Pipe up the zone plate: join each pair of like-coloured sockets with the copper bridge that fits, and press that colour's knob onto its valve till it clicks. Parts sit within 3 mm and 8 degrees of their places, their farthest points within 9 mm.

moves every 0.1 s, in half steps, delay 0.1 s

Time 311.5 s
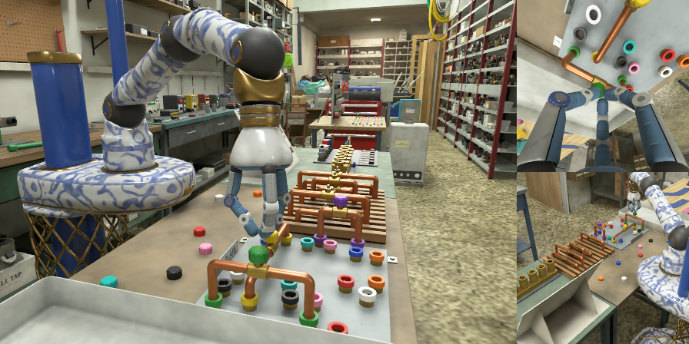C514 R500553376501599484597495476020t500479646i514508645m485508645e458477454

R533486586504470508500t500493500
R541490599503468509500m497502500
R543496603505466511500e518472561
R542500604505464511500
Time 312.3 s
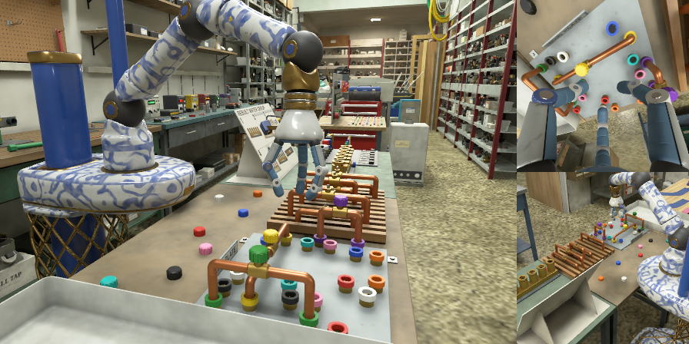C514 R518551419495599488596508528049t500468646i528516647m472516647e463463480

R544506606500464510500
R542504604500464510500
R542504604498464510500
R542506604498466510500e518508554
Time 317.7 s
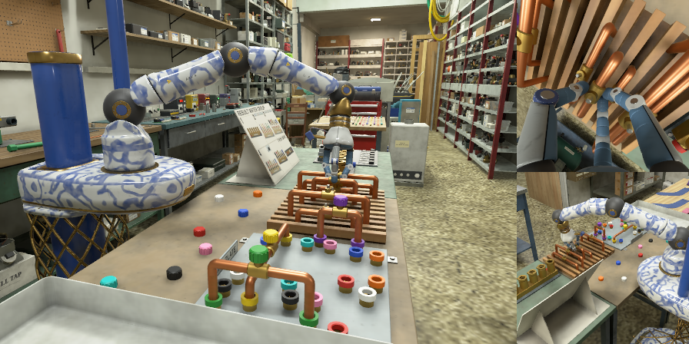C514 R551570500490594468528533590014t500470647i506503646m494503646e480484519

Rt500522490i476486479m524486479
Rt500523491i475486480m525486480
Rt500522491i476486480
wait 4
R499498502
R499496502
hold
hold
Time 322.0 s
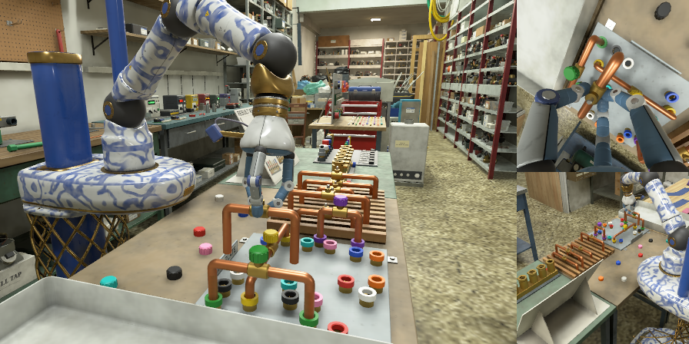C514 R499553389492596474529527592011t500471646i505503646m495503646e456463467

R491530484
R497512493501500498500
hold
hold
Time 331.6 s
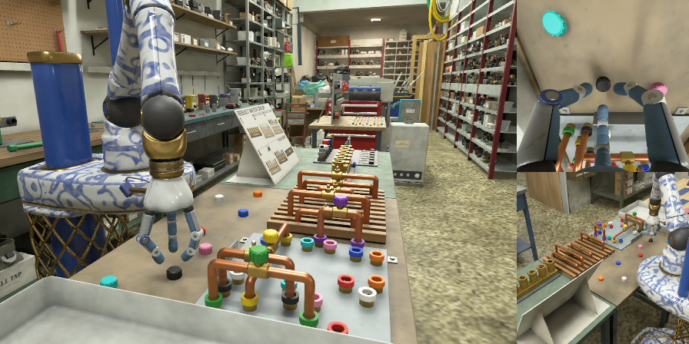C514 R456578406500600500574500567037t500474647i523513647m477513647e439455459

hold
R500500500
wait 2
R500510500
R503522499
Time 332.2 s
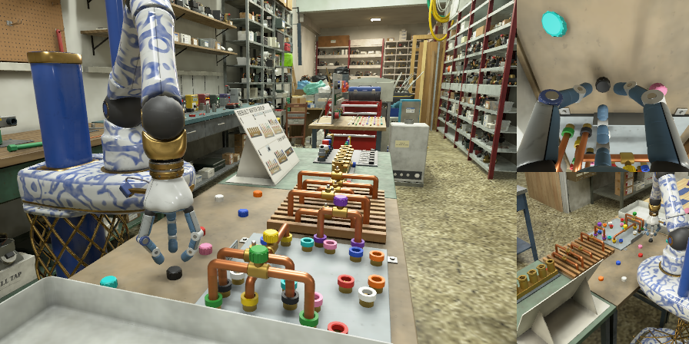C514 R456578406500600500574500567037t500474647i523513647m477513647e439455459

R503534499
R501540498498500499500
R500532500
R500520500t500504500i497498500m503499500
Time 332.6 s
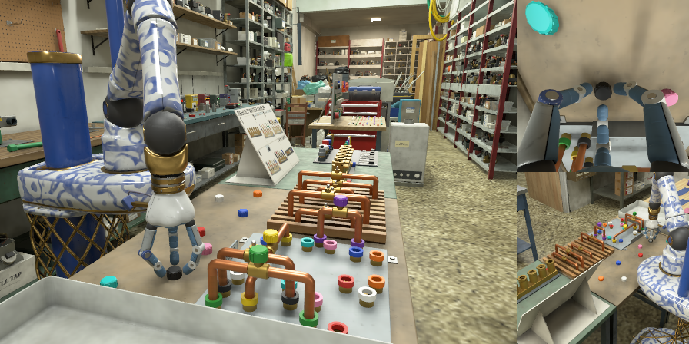C514 R457586406500600500574500567037t500474647i523513647m477513647e440459456

R500510500t500506500i495497500m505497500
R500506500t500506500
Rt500506500i495497500m505497500
Rt500506500i495497500m505497500
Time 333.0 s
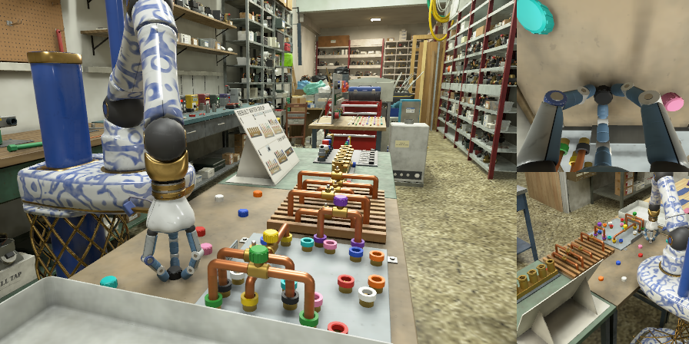C514 R457587406500600500574500567026t500480647i519511647m482510647e441460455

Rt500503500i495497500m505497500
Rt500504497i495497497m505497497
Rt500510495i488493493m512493493
Rt500515492i481490489m518490488
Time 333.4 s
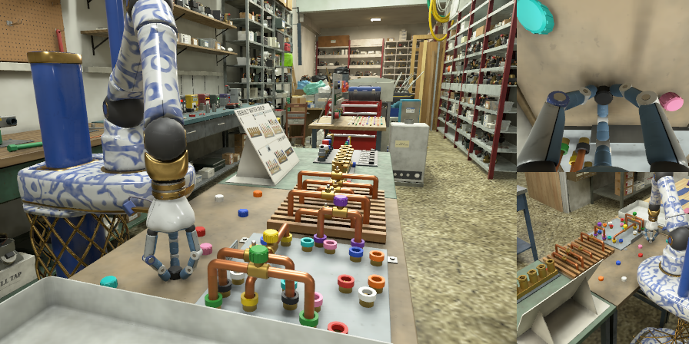C514 R457587406500600500574500567023t500482647i518510647m484509647e441460455

Rt500515493i481489490m519489489
Rt500515493
Rm518490490
hold
R500500500
R500490500
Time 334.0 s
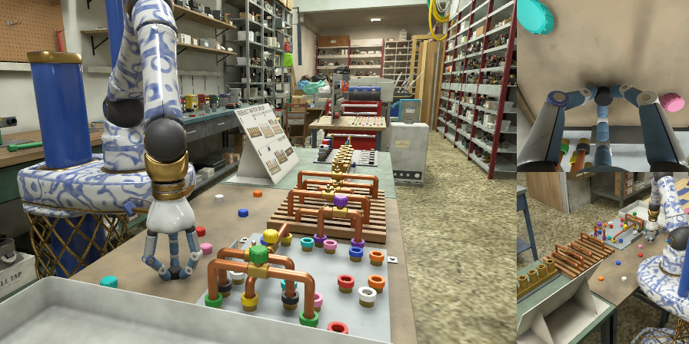C514 R457588406500600500574500567021t500483646i517510646m484509646e441460455

R500478500
R501462498
R505448496
R516432491
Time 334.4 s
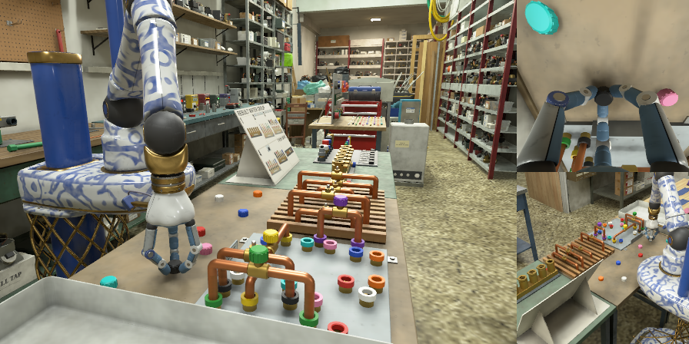C514 R457583406500600500574500567021t500483646i517510646m484509646e440458457

R527420485e500478529
R545418473e510490521
R561426464
R573438458
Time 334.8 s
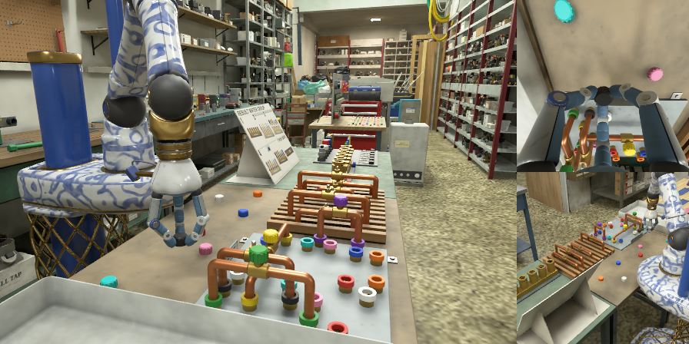C514 R463567402500600499574500567021t500483646i517510646m484509646e439453463

R581448454
R587456451
R589464449
R582472452
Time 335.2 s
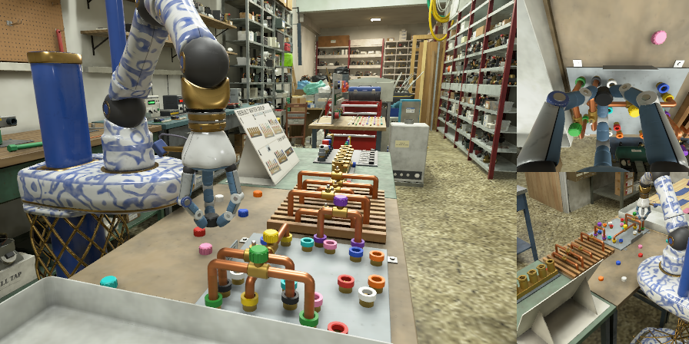C514 R482554391500600500574500568021t500483646i517510646m484509646e447463457

R570480458
R549492471
R530502482
R513504492
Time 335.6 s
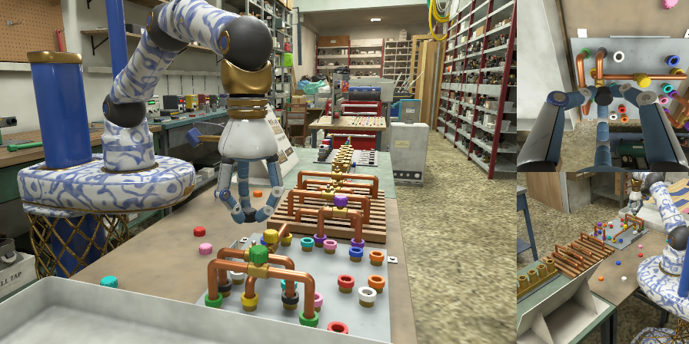C514 R494551384500600500574500568021t500483646i517510646m484509646e452472452

hold
hold
R500500500
hold
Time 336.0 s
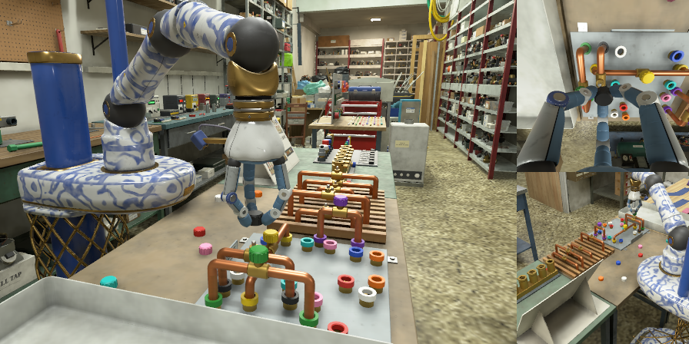C514 R496552383500600500574500568021t500483646i517510646m484509646e452475451

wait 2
R498502496503500499500
R497506493506500499500
R496518488509500497500i482488489m518491490
R496528488511500498500
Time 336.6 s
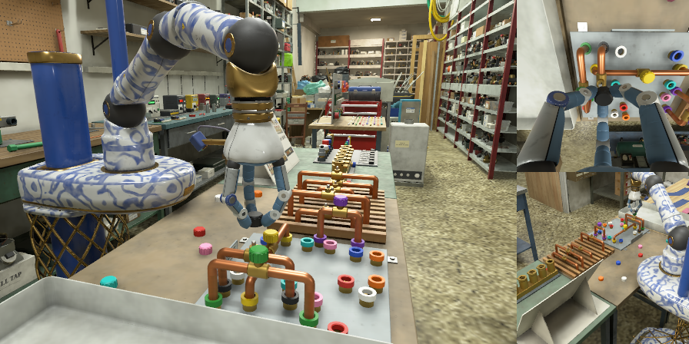C514 R496552382501600502574498568021t500483646i517510646m484509646e452476449

R498528492
R499522497
R500516500
R500514500
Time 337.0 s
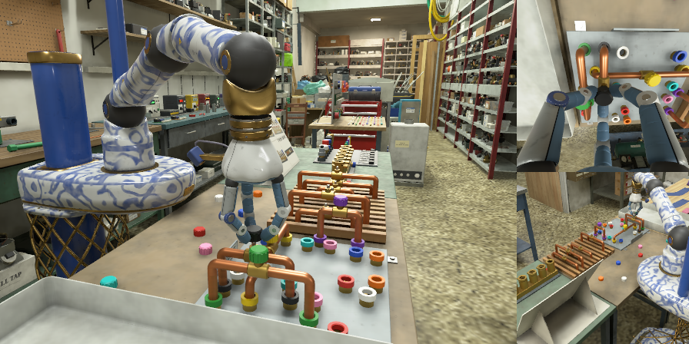C514 R496558380502600507574494567021t500483646i517509646m485509646e452483445

R500512500
R501508503
R500504500
R500502500
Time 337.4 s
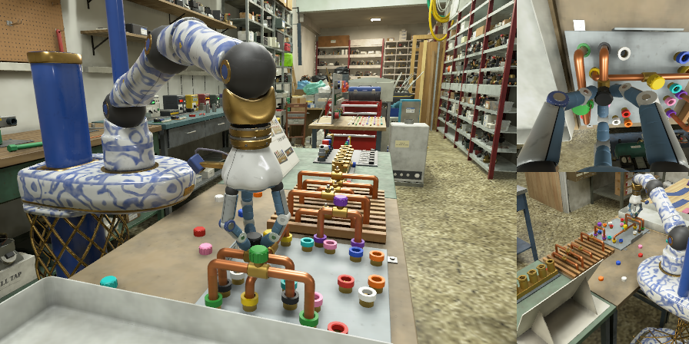C514 R496560381502600507574494567021t500483646i517509646m485509646e452483445

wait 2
Rt500507497i490494496m509495496
R502500501t500501500i499500500m501500500
Rt500499500i501500500m499500500
Rt500499500i501501500m499501500
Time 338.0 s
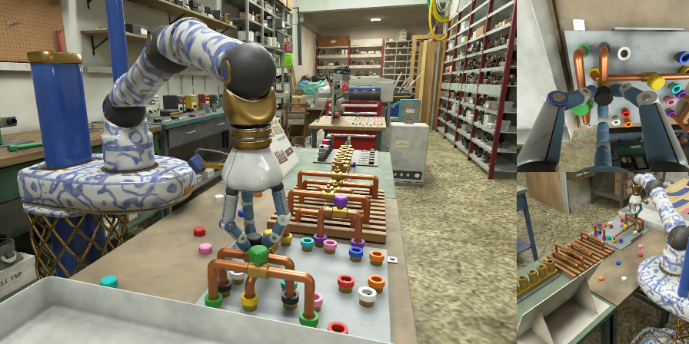C514 R496560381502600507574494567023t500481647i518510647m484510646e452483445

Rt500498499i501501499m499501499
R500500500t500498499i502501499m498501499
Rt500493500i505503500m495503500
Rm495503501
Ri502502501
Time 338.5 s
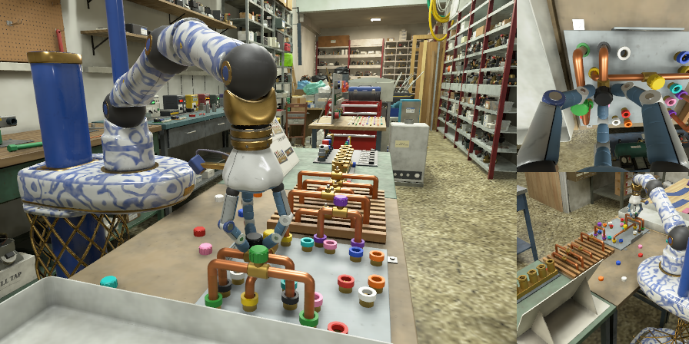C514 R496560381502600507574494567033t500476646i522512646m480512646e452483445

Rt500499500
R500490500t500505500i496498500m504497500
R498474499i495497500m504497500
R498470499t500505500i495497500m504497500
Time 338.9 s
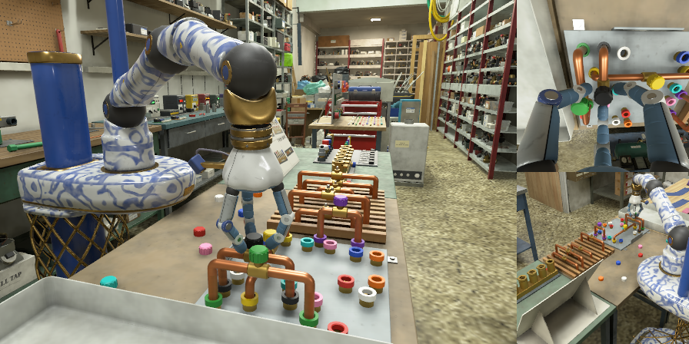C514 R496560381502600507574494567035t500474647i522513647m479513647e452483445

R501478503t500505500i495497500m504497500
R504488505t500505500i495497500m504498500
Rt500505500i495497500m505498500
R500498500t500505500i495497500m505498500
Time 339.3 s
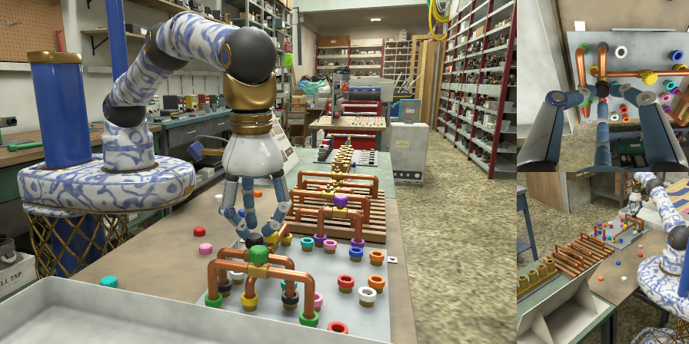C514 R496555381502600507574494567021t500482647i516509647m484509647e452481446

Rt500505500i495497500m505497500
Rt500505500i495497500m505497500
Rt500505500i495497500m505497500
Rt500505500i495497500m505497500
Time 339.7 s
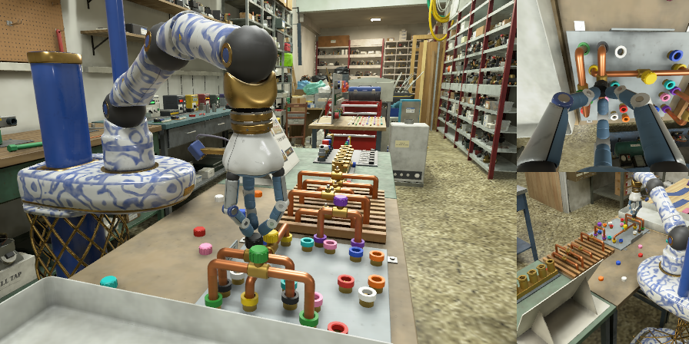C514 R496555381502600507574494567009t500488647i511506647m489506647e452482446

Rt500505500i494497499m505497499
Rt500505500m504497499
R500502500t500510494i486492491m514492491
R500506500t500506497i491495495m508495496
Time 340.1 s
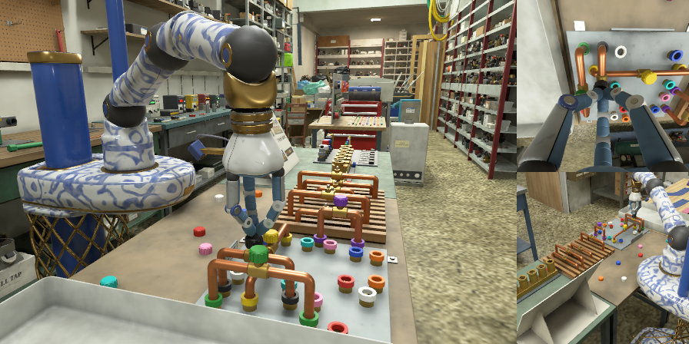C514 R496555381502600507574494567000t500493648i507504648m493504647e452482446

R501510503t500504498i493496497m506496497
R501514506
R503520507i494496497
R504530508t500515491i481489486m520489486
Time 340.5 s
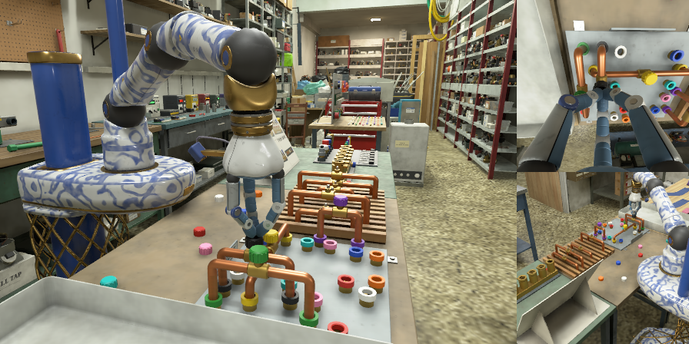C514 R496556382502600506574494568000t500492647i506503647m494503647e452481446

R503534507t500526482i469482472m531482472
Rt500531477i463479463m537479463
hold
Ri464479464m536480465
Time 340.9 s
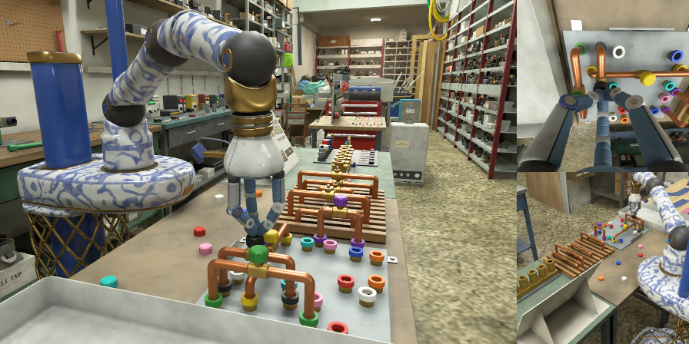C514 R496556383502600506574494567000t500495646i505503646m495503646e452480447

hold
R503516502t500525482i468481469m531482470
R504494508500500500500t500505493i488493488m512493488
R506476519498498499500t500482500i513507499m487508499
R512466535497496501500t500474501i523513501m477514501
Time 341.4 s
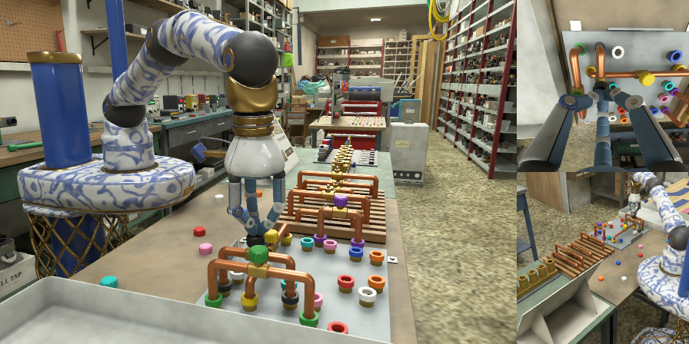C514 R497555384502600506574495568000t500492645i506503645m494503645e452477449

R521472554497494501500m479513503e513458545
R533482572496494502500
R541486589493492503500
R542488597493490503500
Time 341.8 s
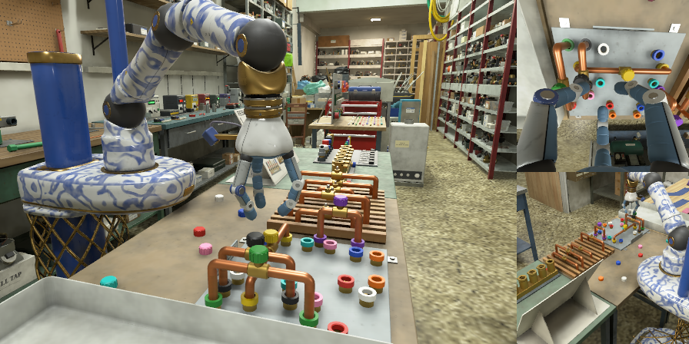C514 R501551394501600503571497570045t500468646i526515647m474515647e454469457

R543494600493488503500
R544498601495488504500
R546500602495490504500
R544500601493490503500
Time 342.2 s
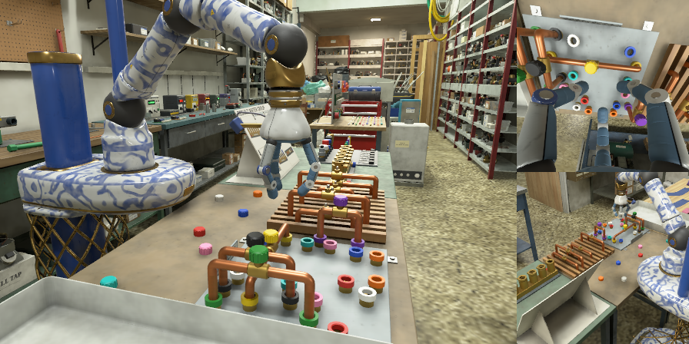C514 R511549415499600498565502576049t500467646i528516647m472516647e456460472

R544500601493490503500
R543500600493490503500
R544500598493490503500
R544500601494490501500e515496559
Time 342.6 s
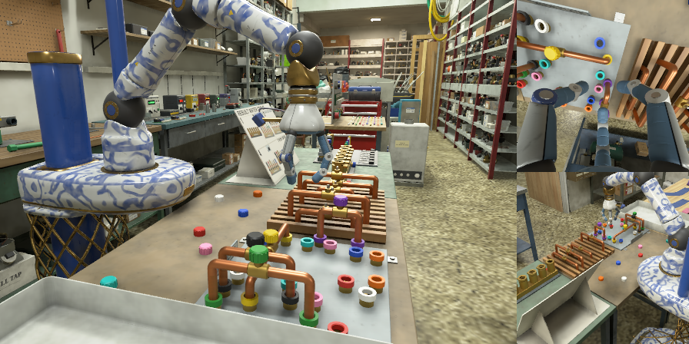C514 R520549436498600493559507580049t500467646i528516647m472516647e458456484

R544500601493488500500
R544500601492488502500
R543500600493490503500
R544500601494490501500
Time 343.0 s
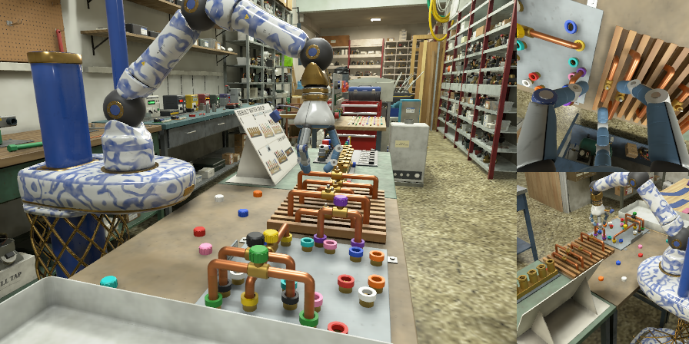C514 R531549461497599486552514585049t500467646i528516647m472516647e462456499

R544500601493490500500
R544500601493490500500
R544502601493490500500
R544504598493490500500
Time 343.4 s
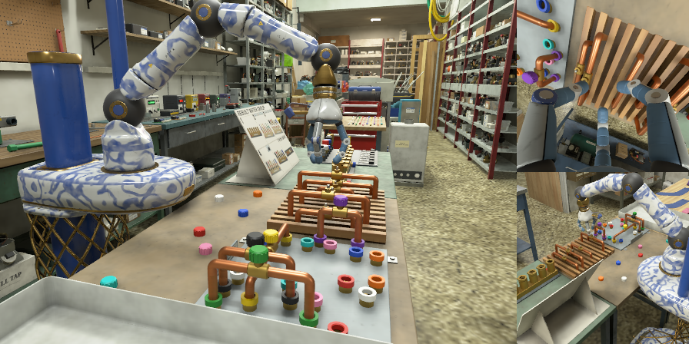C514 R540549480498598481546518587049t500467646i528516647m472516647e465459507

R544506598493490500500
R543508600493488500500
R543516600493488500500
R542526597493490500500
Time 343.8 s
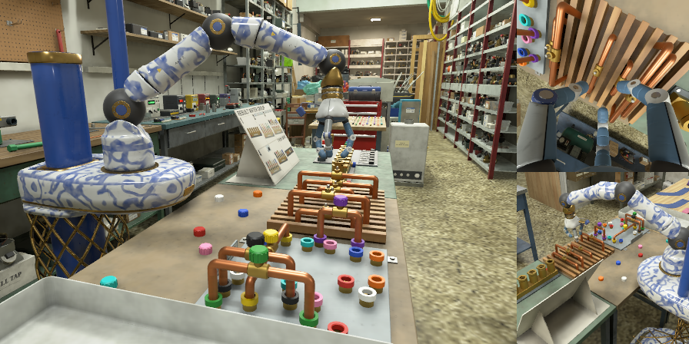C514 R549550501499597475539523589049t500467646i528516647m472516647e471467517

R539536588494492498500
R533544572496492499500
R524540550498494499500
R514532529498496499500
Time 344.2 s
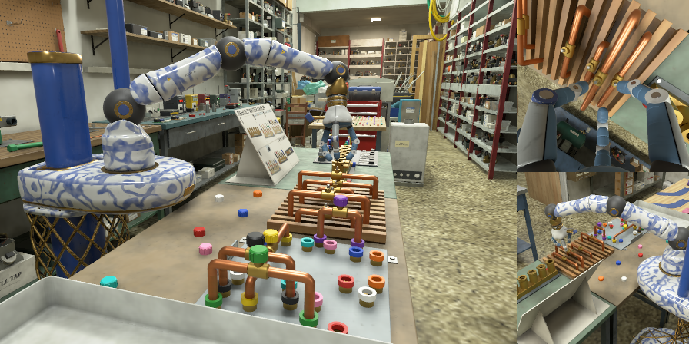C514 R557557519500596471533528590049t500467646i528516647m472516647e477482526

R505518513
R501508506
hold
hold
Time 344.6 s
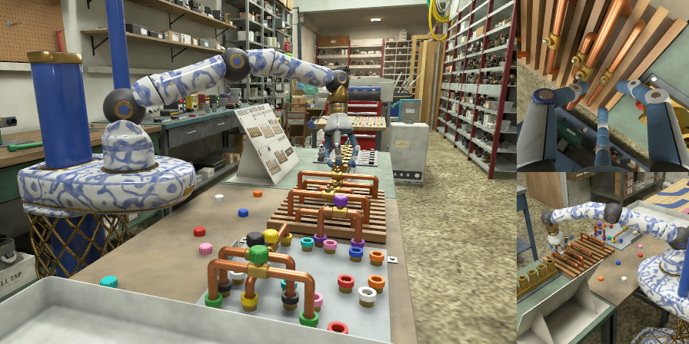C514 R559562524501595470531529591049t500467646i528516647m472516647e479487528

hold
hold
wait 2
R498510499
R496522499
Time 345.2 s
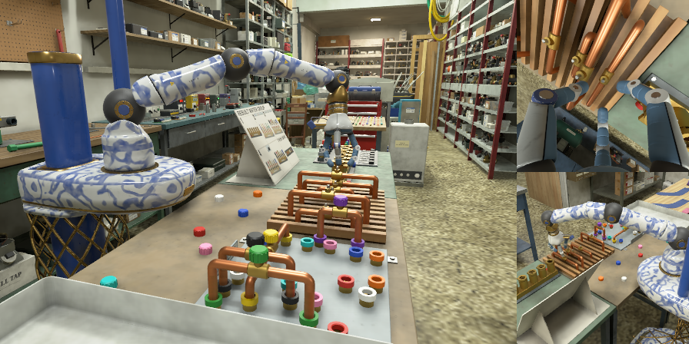C514 R559562524501595470531528591049t500467646i528516647m472516647e479487528

R497540501
R499554502
R500558500
R502548501e505524511
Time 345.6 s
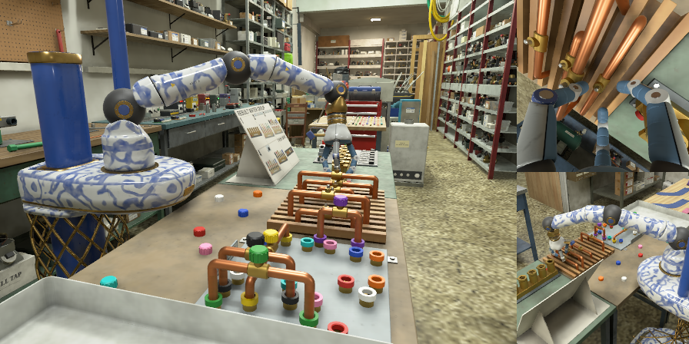C514 R559572524501595470531528591049t500468646i528516647m472516647e480489529

R501532503
R502518504
R500510500
hold
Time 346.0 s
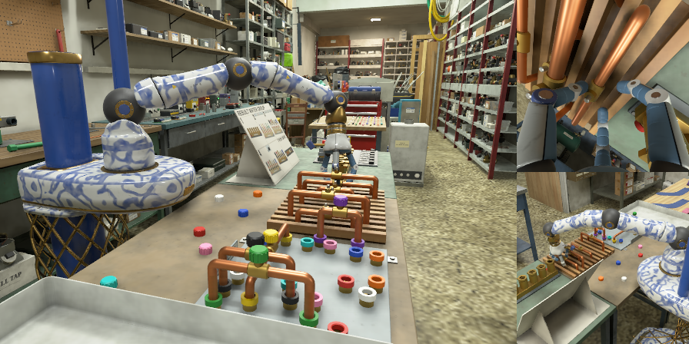C514 R559578524501595470531528591049t500467647i528516647m472516647e481494530

hold
Ri497499500m503498500
Rt500501500i495497500m505497500
Rt500500499i495497500
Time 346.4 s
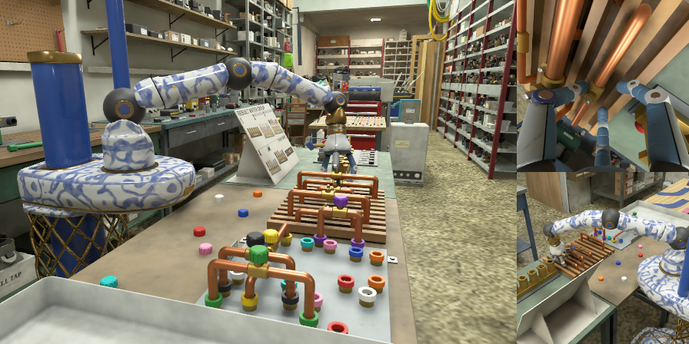C514 R559578524501595470531528591046t500467647i526515647m475515647e481494530

Rt500500499i495497500m505497500
Rt500500501i495497500m505497500
Rt500499501i495497500m505497500
Ri495497500m505497500
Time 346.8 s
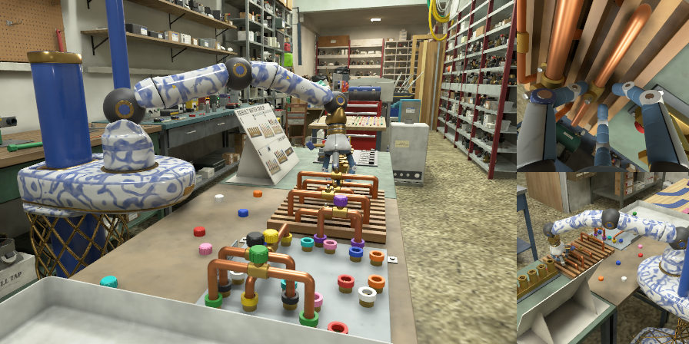C514 R559578524501595470531528591038t500466647i521512647m480512647e481494530

Ri494497500m505497500
R500500500i494497500m505497500
Ri494497500m505497500
Ri494497500m505497500
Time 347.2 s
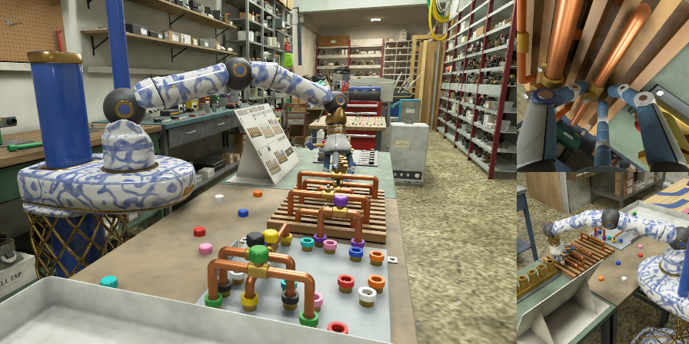C514 R559578524501595470531528591028t500466647i513508647m486508647e481494530

Ri494497500m505497500
Ri494497499m505497499
Ri494496499m505497499
Rm505497500
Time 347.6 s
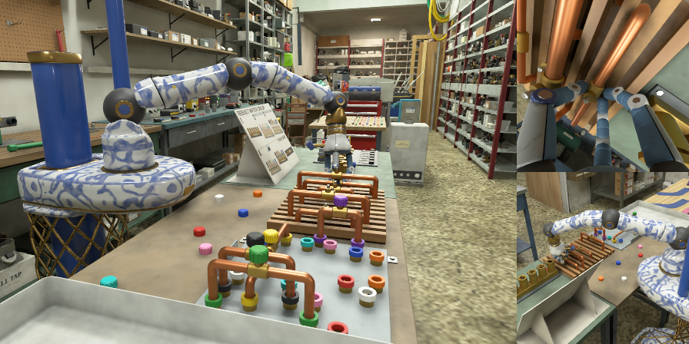C514 R559578524501595470531528591020t500466647i507504647m491505647e481494530

Ri497498500m504498500
Rt500504499i496498498m503499498
Rt500511497i488494492m511494492
Rt500518494i479489484m519490485
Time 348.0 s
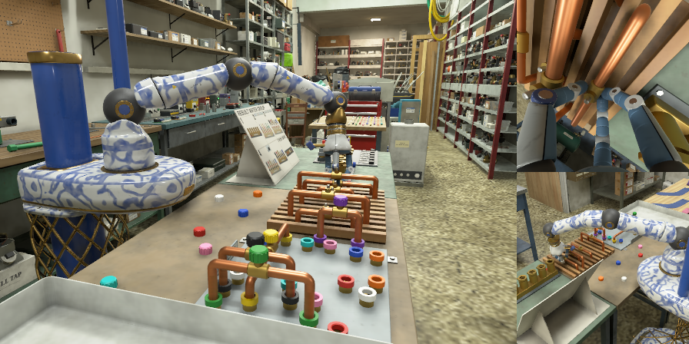C514 R559578524501595470531528591015t500467647i506502647m493503647e481494530

Rt500522491i474486478m525487480
hold
Rt500521492i474486479
hold
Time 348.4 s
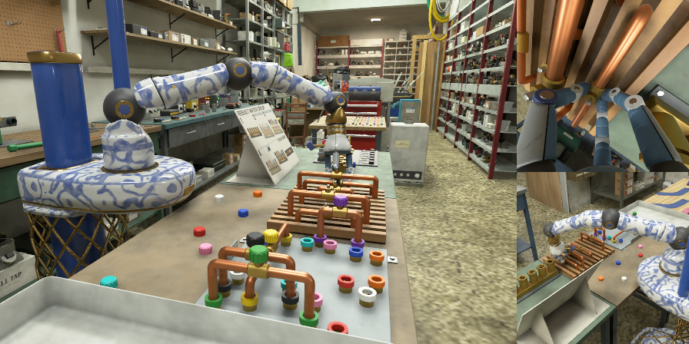C514 R559579524501595470531528591012t500470646i505502646m494502645e481494530

hold
R499486502
R499472502
R500458500
R500444500
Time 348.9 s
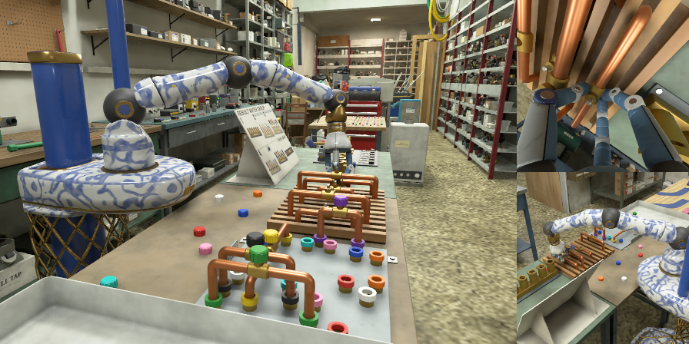C514 R559576524501595470531528591011t500470646i505502646m494502645e480492530

R498422499
R498406496500504500500
R496402488500512500500
R494410481500522500500
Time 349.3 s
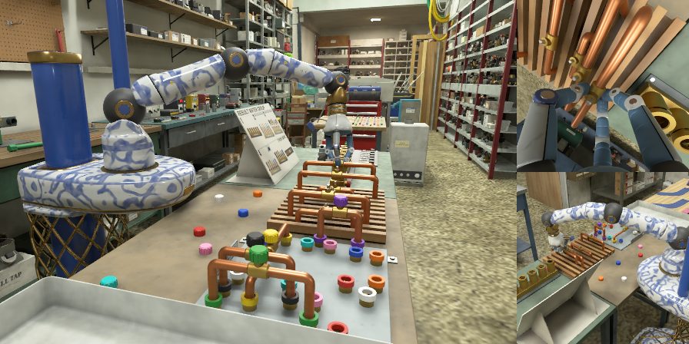C514 R559558524501595470533528590011t500470646i504502646m494502645e478485528

R492432473500530500500
R491452467501534498500
R491472464501536498500
R488482465501538498500
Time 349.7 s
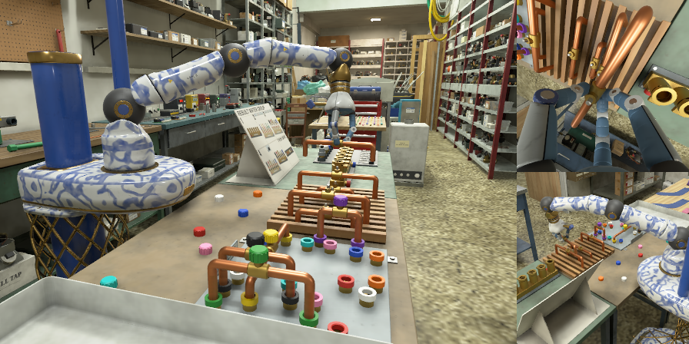C514 R557545518495596471553527581011t500470646i504502646m494502645e479484524

R489492463501540498500
R491496464502538497500
R491498464502538497500
R491498464501538498500
